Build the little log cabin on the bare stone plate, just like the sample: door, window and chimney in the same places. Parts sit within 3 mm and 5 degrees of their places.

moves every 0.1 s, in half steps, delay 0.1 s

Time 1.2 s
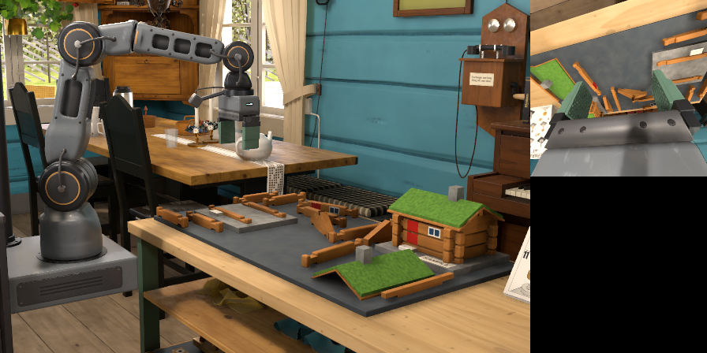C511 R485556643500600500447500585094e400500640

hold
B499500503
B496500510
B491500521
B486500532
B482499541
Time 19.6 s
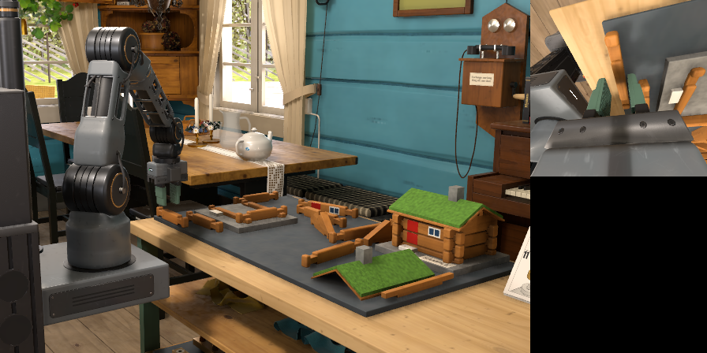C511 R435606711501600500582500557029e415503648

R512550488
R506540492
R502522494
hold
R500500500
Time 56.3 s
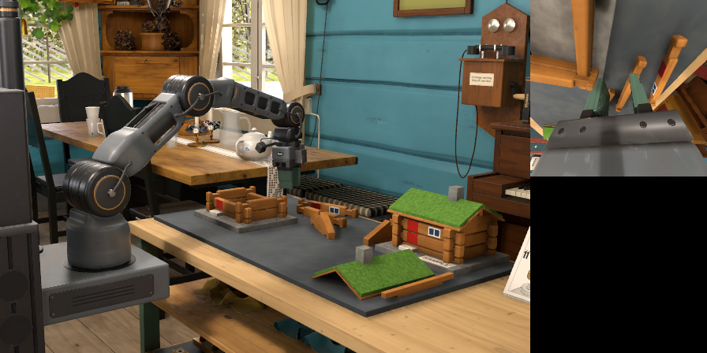C511 R519597721504600497555500584034e454530667

R564540488504552504500
R554536491504542502500
R536526495504528500500
R516512496502514500500
hold
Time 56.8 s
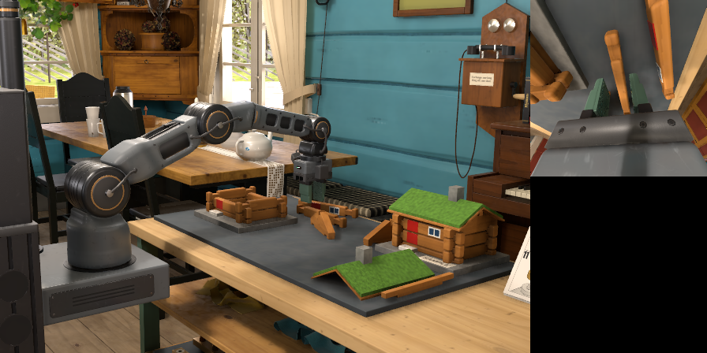C511 R533606719500600500582500557034e465546669

hold
hold
R502522496
R506546490
R506552490
R504540492
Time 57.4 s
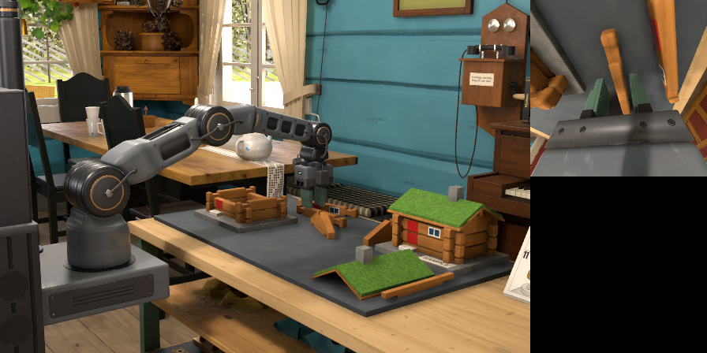C511 R534610718500600500582500557034e466548668

R504520494
hold
R500500500
R498500500500500500466
R500500500
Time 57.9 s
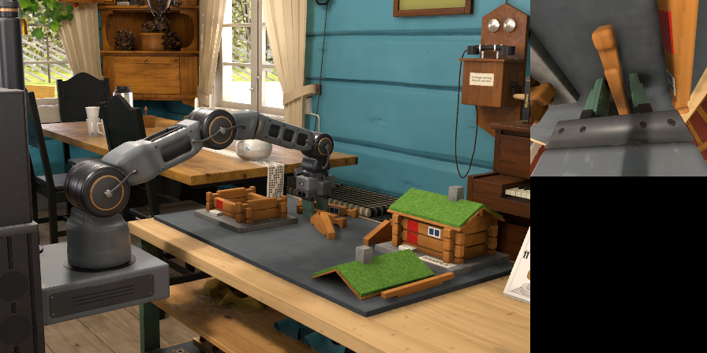C511 R535616717500600500582500557034e467549668

hold
hold
hold
hold
hold
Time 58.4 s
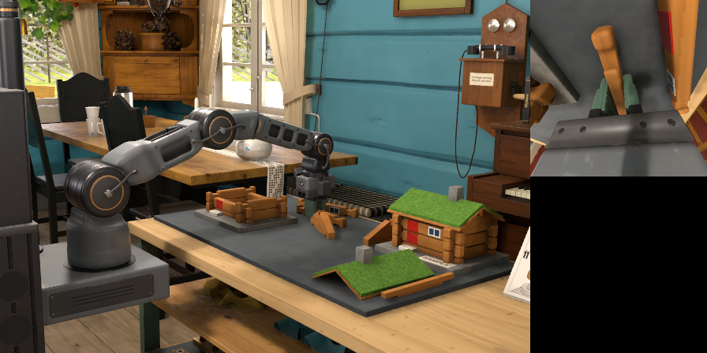C511 R535616717500600500582500557018e467550668

hold
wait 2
R498470500
R494440502
R474428507
R454434513
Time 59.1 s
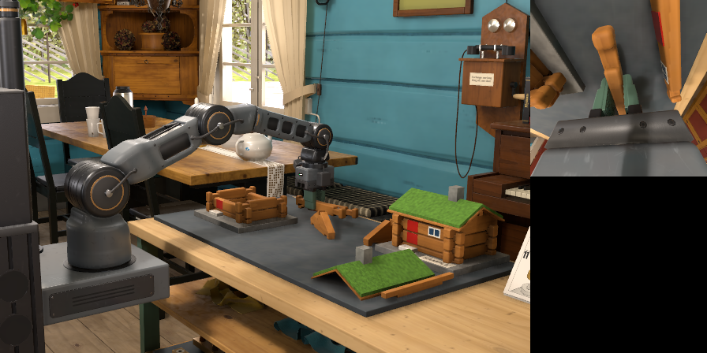C511 R534608717501600500582499557017e466547668

R434440518
R421448520
R415458522
R413468524
R409480524
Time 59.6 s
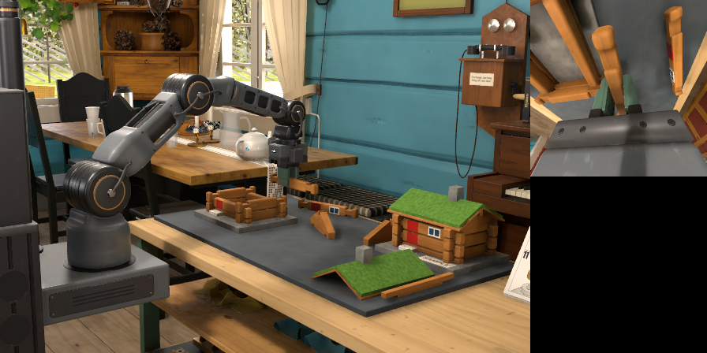C511 R514594722501600500582499557017e454529666

R411492522
R432512518
R456528511
R480524506
R494508502
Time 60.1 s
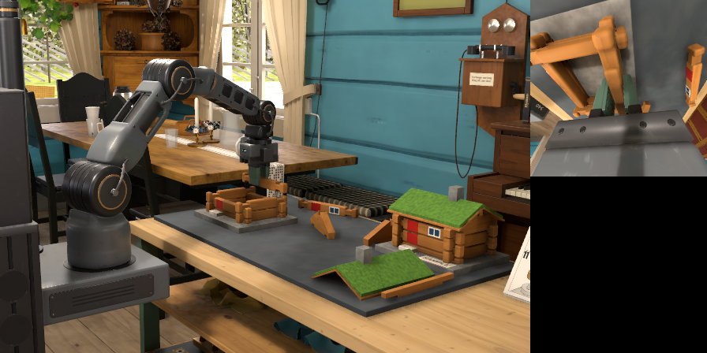C511 R496596727500600500582500557017e443521666

hold
hold
R500506500
R500514500
R500518500
R500516500
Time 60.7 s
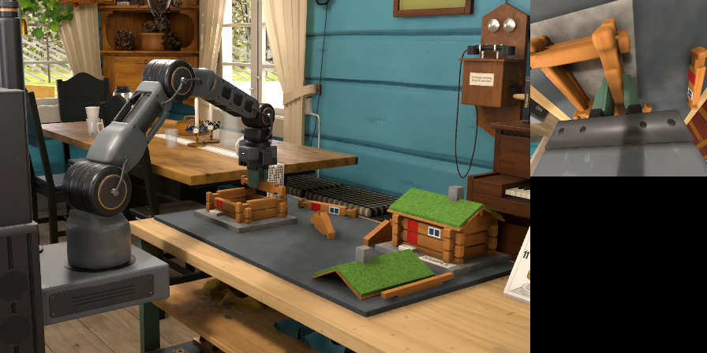C511 R495598727500600500582500557017e443521667

R500516498
R500514498
R500508500
hold
hold
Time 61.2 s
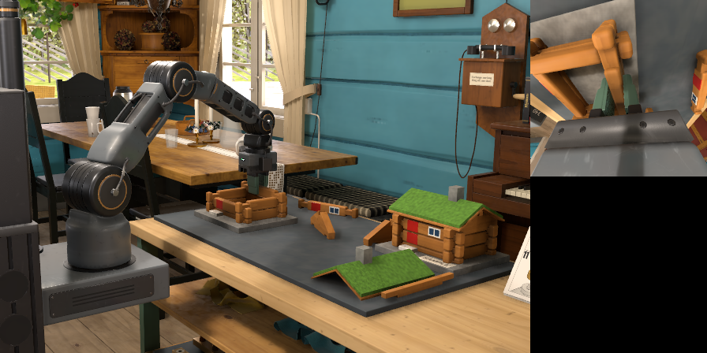C511 R495601727500600500582500557017e444522667

R500500500500500500510
hold
hold
hold
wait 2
R500484500
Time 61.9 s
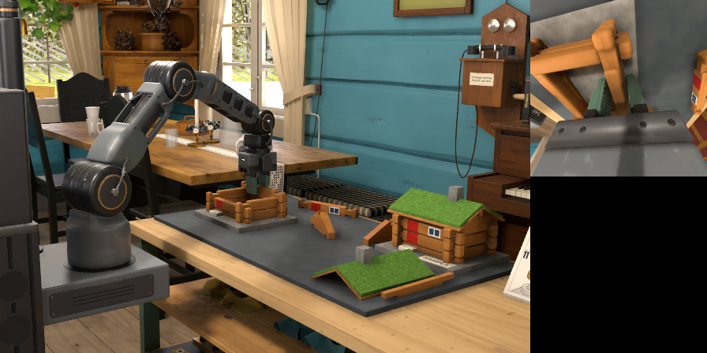C511 R495601727500600500582500557027e444522667

R500456500
R514444504502496498500
R538454509504492494500
R564478514508490490500
R580504518510486486500
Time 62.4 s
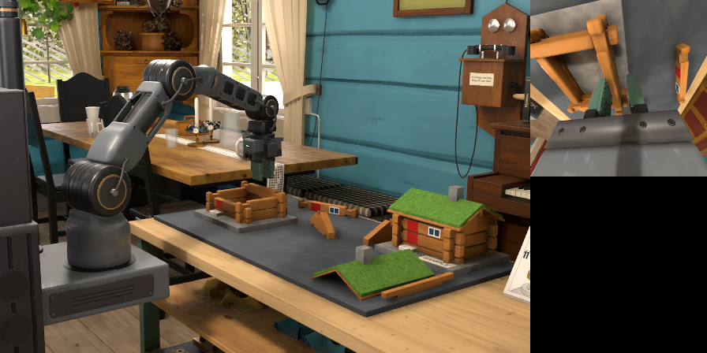C511 R501591729503600503580496560027e444521666

R588524520512482484500
R588536520512482484500
R588540520514484486500
R588542520514484486500
R580540520514484486500
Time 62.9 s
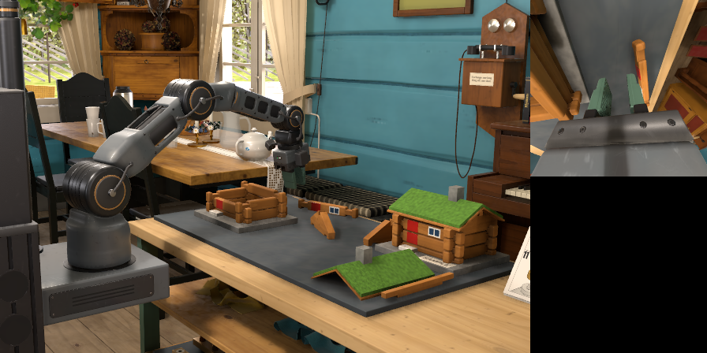C511 R524599734515598515568479570027e454533669

R566532516512486488500
R544522511508492492500
R522510505504496496500
hold
hold
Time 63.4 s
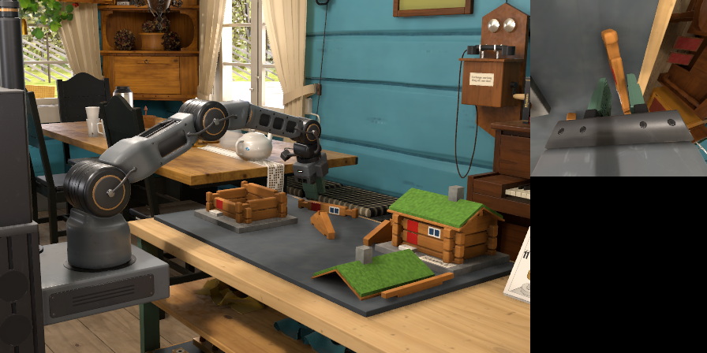C511 R537605737520595524560469574027e462545671

hold
R508522502
R516544504
R520550504
R516538502
R506520498
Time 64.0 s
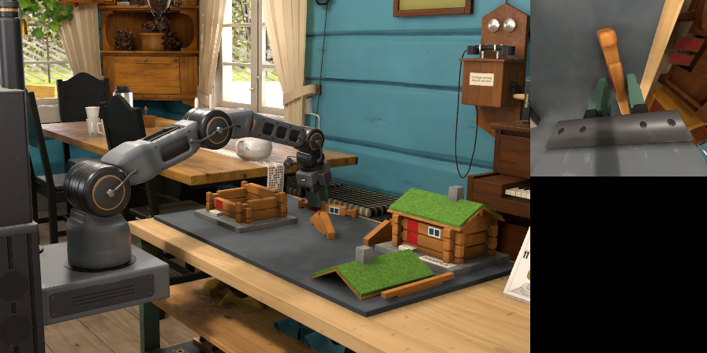C511 R540612737520595524560469574027e465551672

R500506496
hold
hold
hold
R498500500500502500473
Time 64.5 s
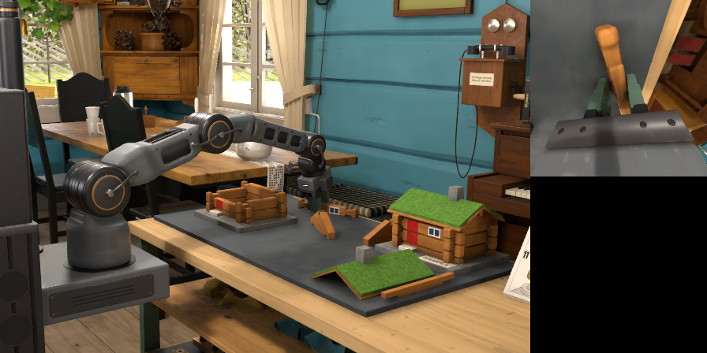C511 R540615737520595524560469574027e465553672

hold
R500500500500500500500
hold
hold
hold
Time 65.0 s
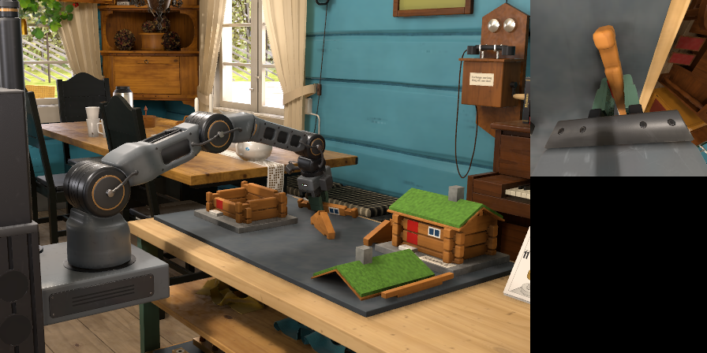C511 R540614737520595524560469573018e465552672

hold
hold
R490470496
R476440491498502502500
R450428483494506504500
R429440474492508508500
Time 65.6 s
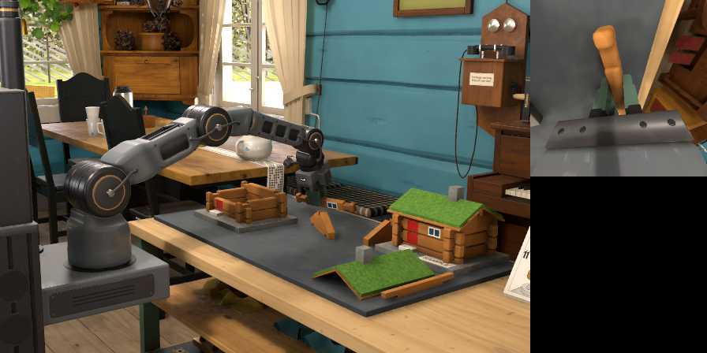C511 R538608736520595523561469573017e463547671

R417444468492510508500
R415446466490510508500
R415448466490510510500
R411452466490510510500
R407466464490512510500
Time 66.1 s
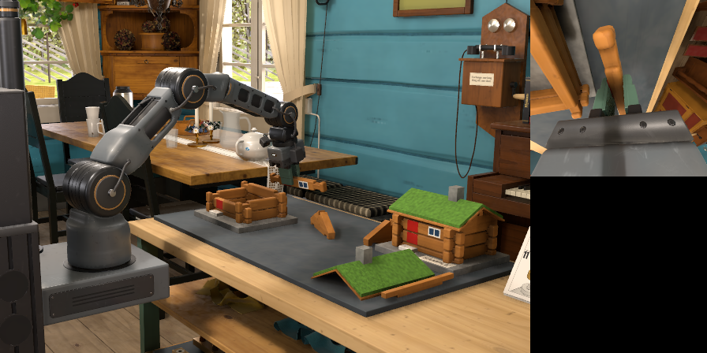C511 R516593728515598514569479569017e449524664

R403482464490512510500
R401496464490512512500
R399502462492510512500
R399508464492510512500
R403512464492512512500
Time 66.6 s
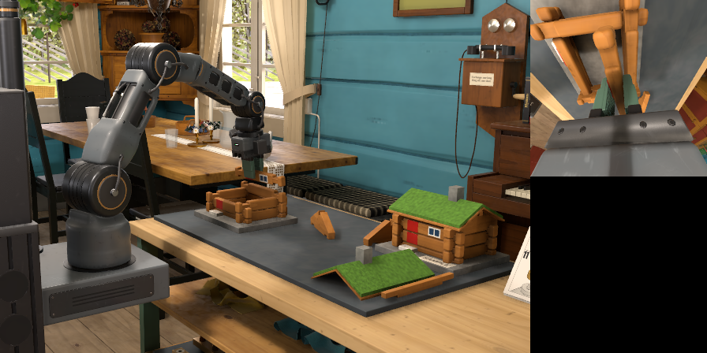C511 R490589718507600505577491563017e434510656

R427528472492510510500
R452538483494506506500
R478530491
R492510498500500502500
hold
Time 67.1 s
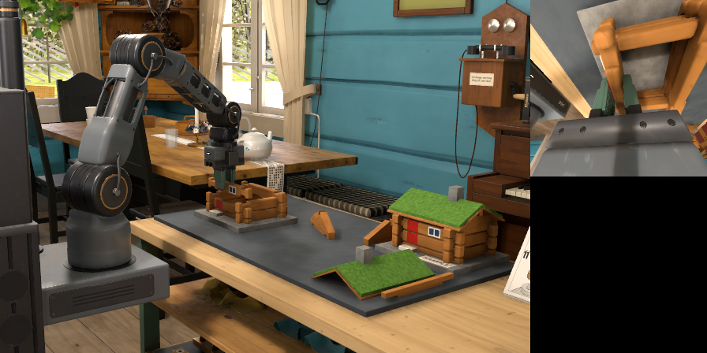C511 R473595712501600499582500557017e428507652

hold
R500508500
R500516498
R500518500
R500516500
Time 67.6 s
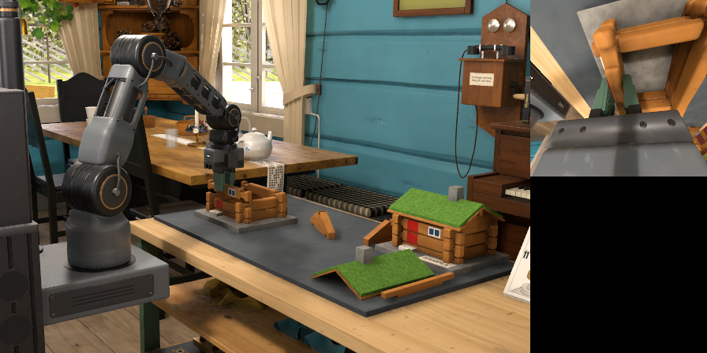C511 R473597712500600500582500557017e428507653

R500516500
R500514500
R500508500
hold
hold
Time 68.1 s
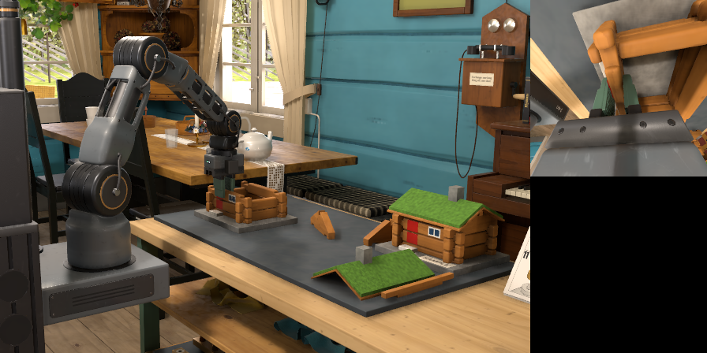C511 R473601712500600500582500557017e429508654

R500502498500500500516
hold
hold
hold
R500502500
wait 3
R500482500
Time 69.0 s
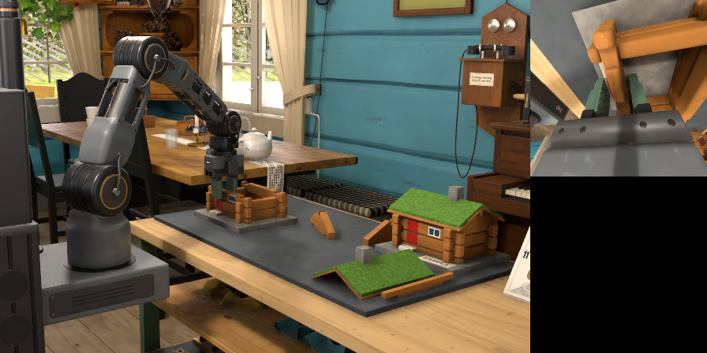C511 R473601712500600500582500557033e429508654

R502452500
R518440490498490500500
R547454475494476502500
R571474462492466504500
R583492454490460506500
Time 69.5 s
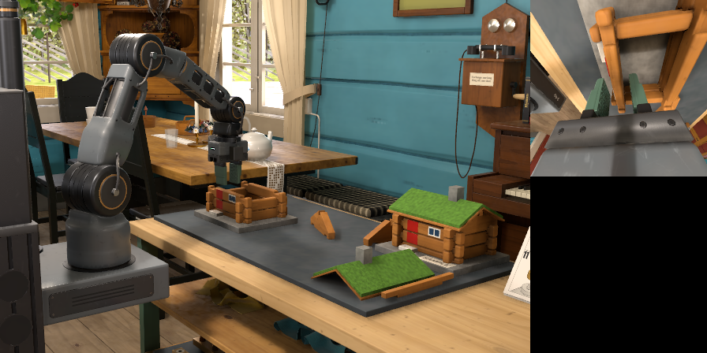C511 R478591709500600498577501564033e429506651

R589500448488456504500
R591504448488454502500
R591504450488454502500
R591506450488454500500
R591508450490456498500
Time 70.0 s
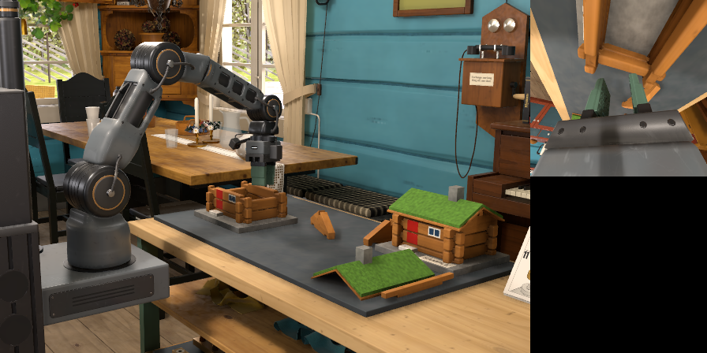C511 R502590696499599487545512589033e440511652

R591510450490456498500
R593512450488454496500
R593514450488456496500
R591514450490456494500
R593514452490456494500
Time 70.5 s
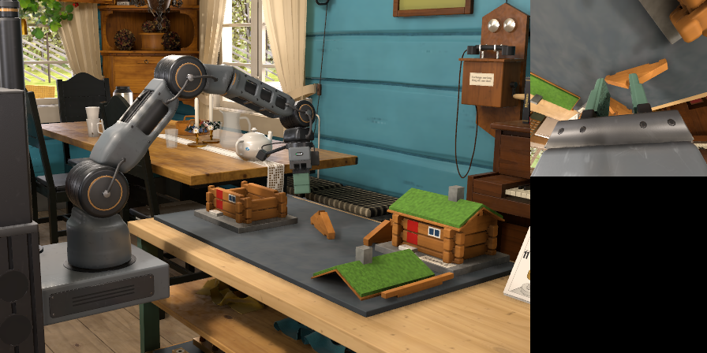C511 R527593682508597478505521598033e453519652

R593514454490456492500
R595514454492454490500
R593514452492454490500
R593512452492456490500
R585512460494460490500
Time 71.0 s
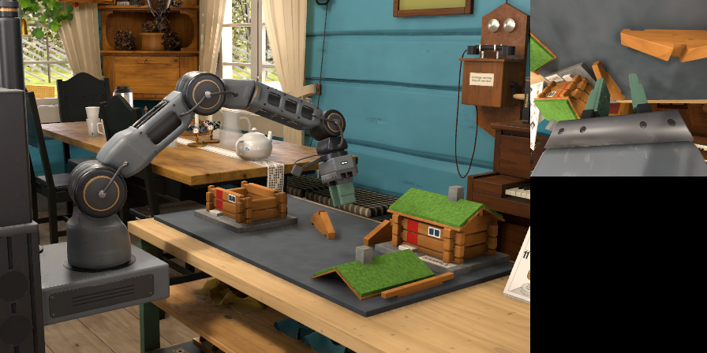C511 R550596669522595477470529591033e464528649

R571510468496468492500
R547506479498478494500
R522502493
hold
R500500502
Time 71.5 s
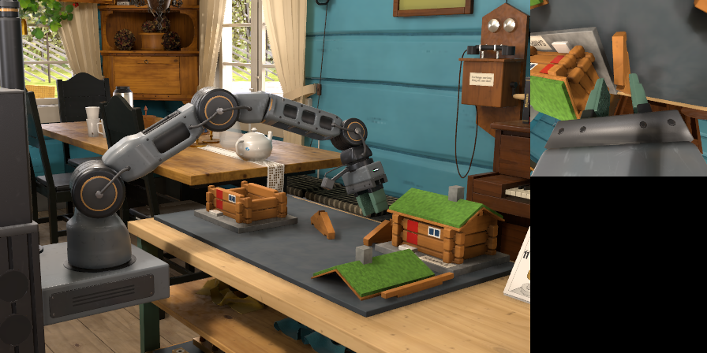C511 R568599660534592481447536577033e471536645

hold
hold
R510522498
R520542496500498500500
R524546497
R520536496
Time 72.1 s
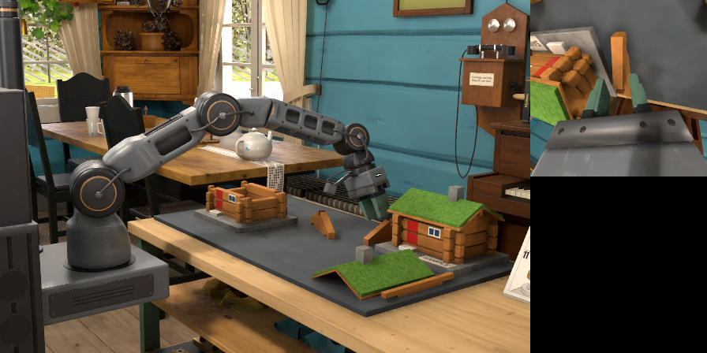C511 R570603660535592481447536577033e473539645

R518534496
R516532498
R504518506
R494504514
R492498512
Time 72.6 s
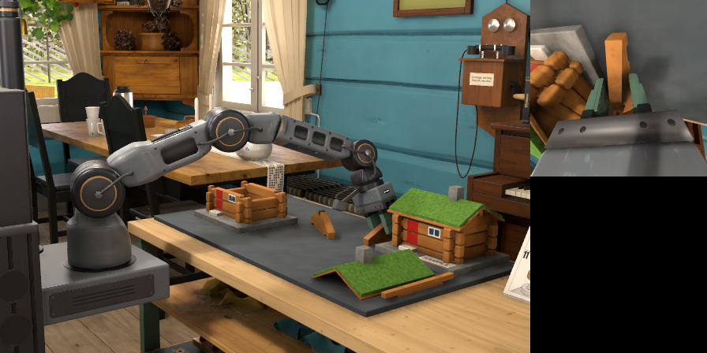C511 R574612660535592481447536577033e477547646

hold
R500500500
R500500500500500500467
hold
hold
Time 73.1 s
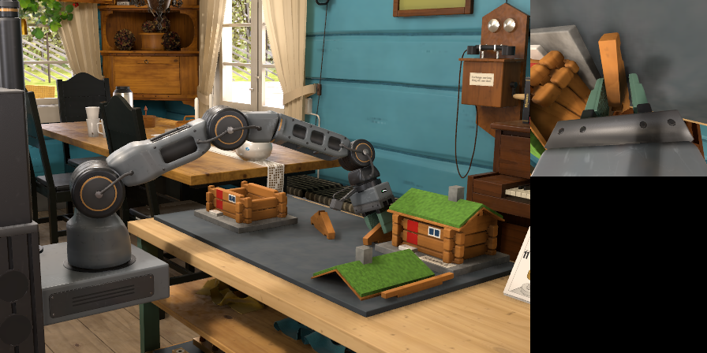C511 R573611661535592481447536577033e477546647

hold
hold
hold
hold
hold
R488470506
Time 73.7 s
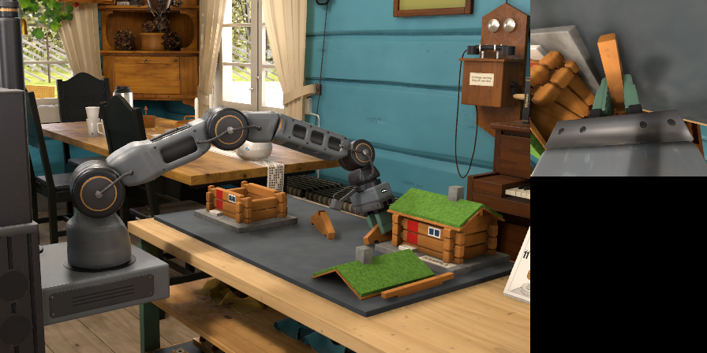C511 R573611661535592481447536577018e477546647

R472444513504500502500
R445442525508500504500
R423460534510500508500
R411466540510500508500
R409468542510500508500
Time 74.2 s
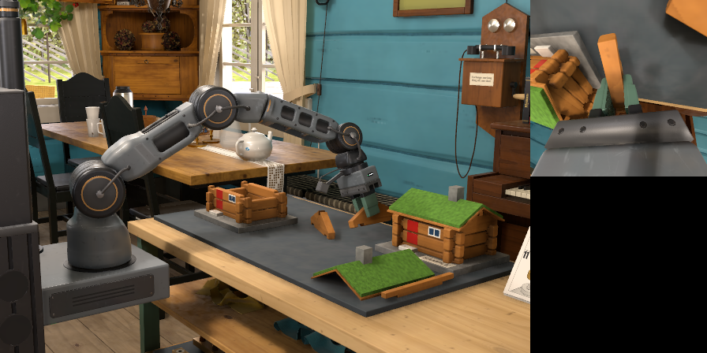C511 R562601666532594486446530578018e469533647

R409470542512500510500
R409470542512500510500
R407472542510500508500
R407474542510500508500
R407476544512500510500
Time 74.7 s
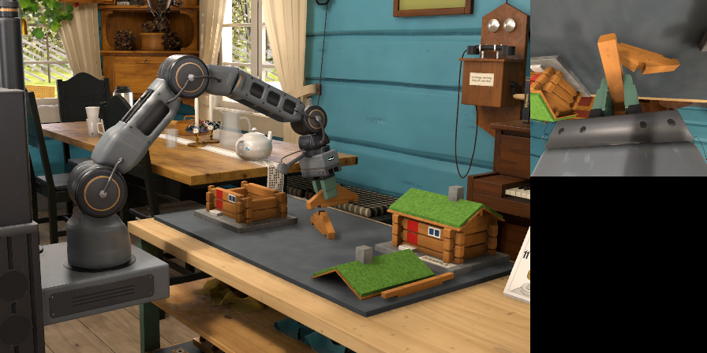C511 R537593678525597495444519581018e452516646

R407476544512500510500
R407478542512500508500
R407478542512500508500
R407480544512500508500
R409486542512500508500
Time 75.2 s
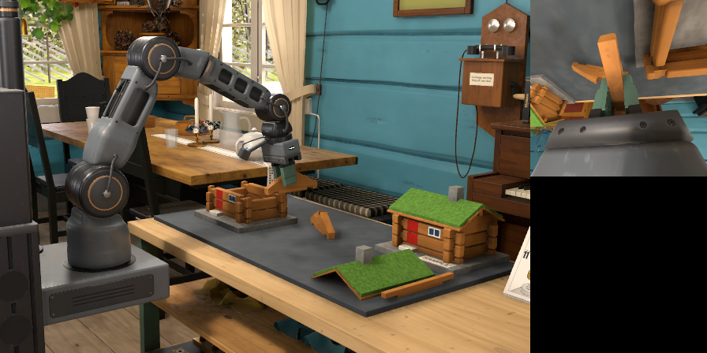C511 R514587688519598505443507582018e436507644

R429508532510500508500
R453528523506500506500
R478524511
R492508504
R500500500
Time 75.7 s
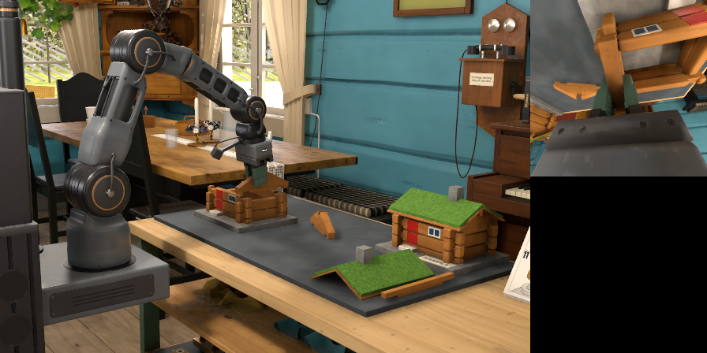C511 R495589697513598513443497582018e429504643

hold
hold
hold
R500508500
R500516500
R500518500
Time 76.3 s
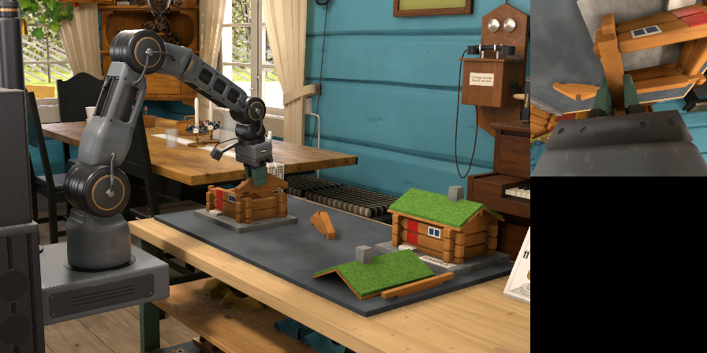C511 R495590697513598513443497582018e430504643

R500516500
R498516500
R498514500
R500508500
hold
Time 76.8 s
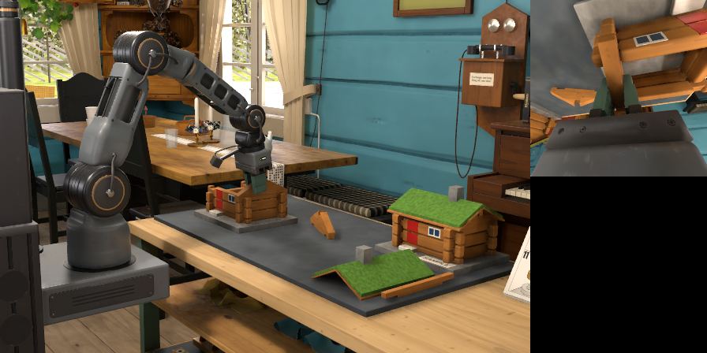C511 R495594697513598513443497582018e431505644

hold
R500506500502500500516
hold
hold
hold
hold
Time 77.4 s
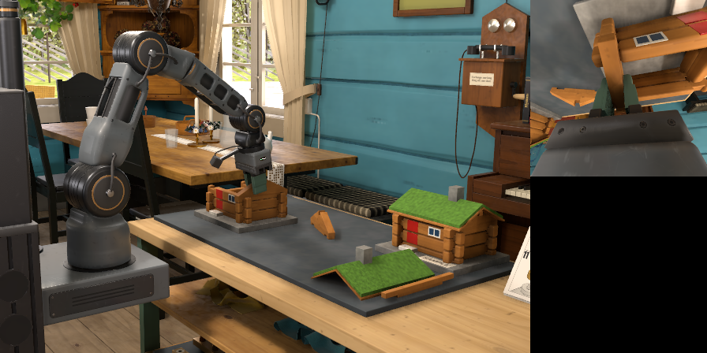C511 R495594697513598513443497582018e431505644

hold
hold
hold
R500480500
R500448500498500500500
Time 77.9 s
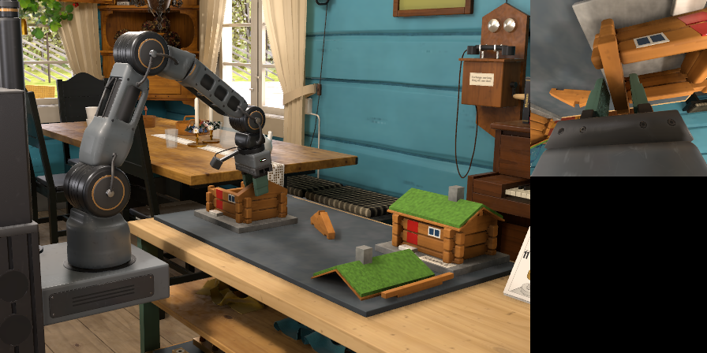C511 R495594697513598513443496582034e431505644

R510430496498492500500
R526432491498480502500
R546458483494464504500
R565490476492450504500
R575518472492442504500
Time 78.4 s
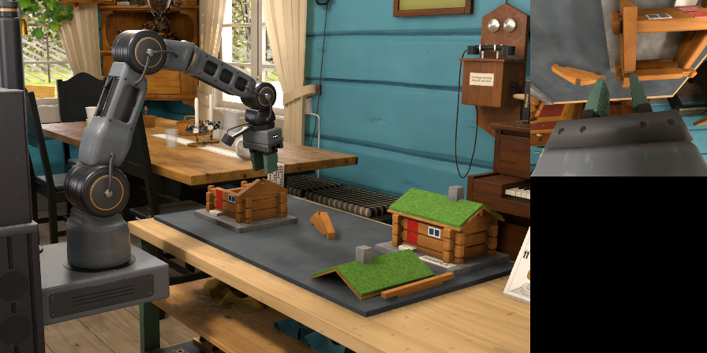C511 R502580694509599512428498569034e431504642

R577532470492440504500
R575538470492440502500
R575540470492440502500
R577540470490440500500
R577542470490440498500
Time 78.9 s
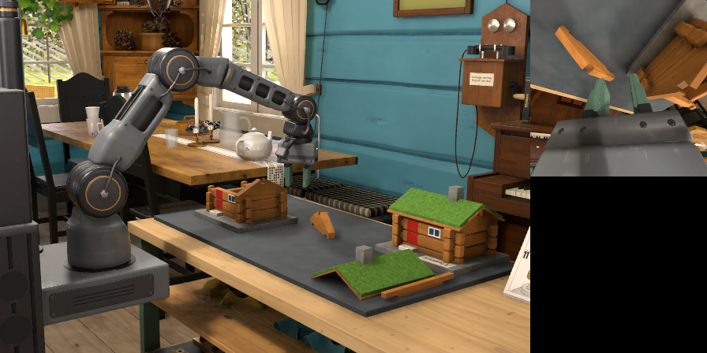C511 R523589686500600507402499519034e449514646

R569542472492444498500
R557544477494454498500
R536534487496470498500
R516516494
hold
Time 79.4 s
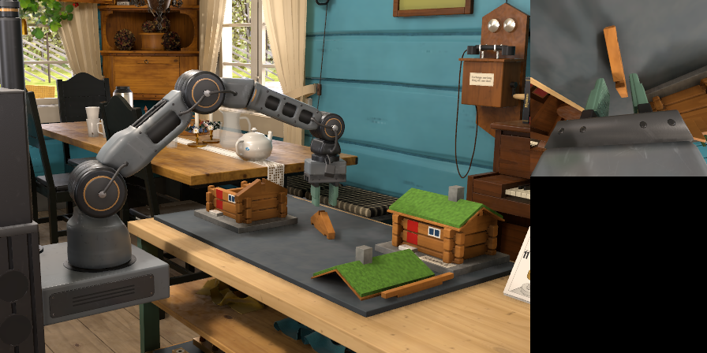C511 R538599680500600500402500479034e463526648

hold
hold
hold
R498522504
R498544506
R498548508
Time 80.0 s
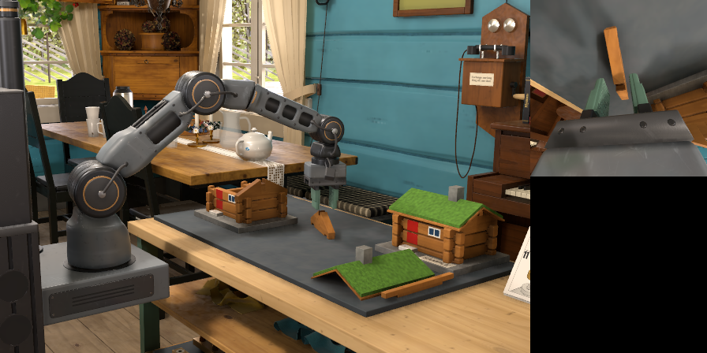C511 R538601680500600500402500479034e463527649

R498540508
R498536506
R500532506
R498520504
hold
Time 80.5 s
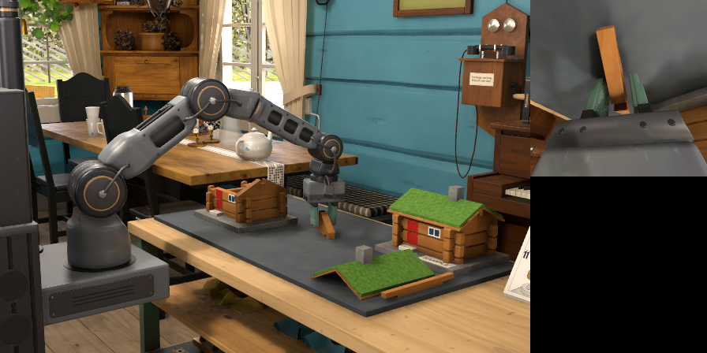C511 R537613682500600500402500479034e465531651

hold
R500498500500500498466
hold
R500500500
hold
